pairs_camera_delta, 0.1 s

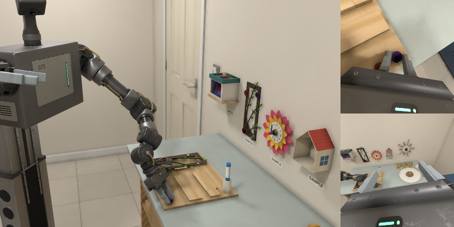R -310 -81 733, 96 11 26, 24 17 -96, 110. L -5 342 1271, 52 85 5, -41 30 -86, 30. Base. Camera 770, 0 -94 -33

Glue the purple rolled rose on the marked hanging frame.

L: position x=+0 y=+0 z=+0 grip=-1
